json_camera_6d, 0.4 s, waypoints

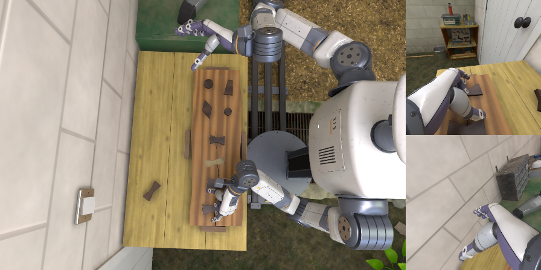R -45 -242 748, -83 41 38, -38 -91 15, 96, tips 15 -12 123, 21 106 124, 4 106 125, -13 107 122, -28 104 102. L 27 260 1008, -59 15 79, -9 -99 12, 62, tips 15 1 125, 10 -109 121, 7 -43 74, -10 -41 66, -22 -39 59. Base. Camera 1974, 1 -17 -98
{"right": {"position": [-0.045, -0.242, 0.748], "rotation": [-0.410, 0.019, -0.912, -0.380, -0.912, 0.152], "gripper": 0.096, "thumb": [0.015, -0.012, 0.123], "index": [0.021, 0.106, 0.124], "middle": [0.004, 0.106, 0.125], "ring": [-0.013, 0.107, 0.122], "little": [-0.028, 0.104, 0.102]}, "left": {"position": [0.027, 0.260, 1.008], "rotation": [-0.803, -0.002, -0.596, -0.089, -0.988, 0.123], "gripper": 0.062, "thumb": [0.015, 0.001, 0.125], "index": [0.010, -0.109, 0.121], "middle": [0.007, -0.043, 0.074], "ring": [-0.010, -0.041, 0.066], "little": [-0.022, -0.039, 0.059]}, "base": [0.000, 0.000, 0.000]}

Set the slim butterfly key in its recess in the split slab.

{"right": {"position": [-0.043, -0.242, 0.747], "rotation": [-0.409, 0.018, -0.912, -0.380, -0.912, 0.152], "gripper": 0.096, "thumb": [0.015, -0.012, 0.123], "index": [0.021, 0.106, 0.124], "middle": [0.004, 0.106, 0.125], "ring": [-0.013, 0.107, 0.122], "little": [-0.028, 0.104, 0.102]}, "left": {"position": [-0.111, 0.234, 1.017], "rotation": [-0.755, -0.371, -0.541, 0.354, -0.925, 0.139], "gripper": 0.066, "thumb": [0.015, 0.008, 0.124], "index": [0.015, -0.103, 0.125], "middle": [0.006, -0.043, 0.074], "ring": [-0.010, -0.041, 0.065], "little": [-0.021, -0.039, 0.059]}, "base": [0.000, 0.000, 0.000]}
